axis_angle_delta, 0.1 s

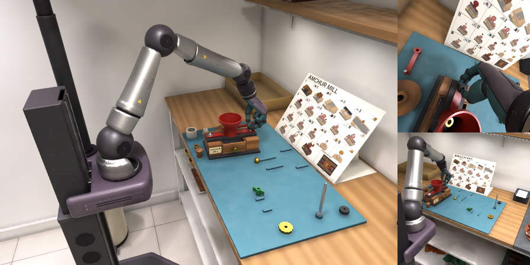R 611 156 114, -27 8 -96, 92 -26 -28, 11, tips 5 35 122, 24 57 124, 7 65 126, -10 43 56, -22 42 51. Base. Camera 113 -862 748, 22 83 -51, 96 -28 -5

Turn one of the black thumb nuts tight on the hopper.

position: 0.0 0.0 0.0; rotation: -0.04 0.05 1.00 1.0; gripper: 0.0; thumb: 1.4 1.0 -0.2; index: -0.1 -0.2 -0.1; middle: -0.2 -1.1 -0.3; ring: 0.0 -0.1 0.0; little: 0.0 0.0 0.0
base: 0.0 0.0 0.0
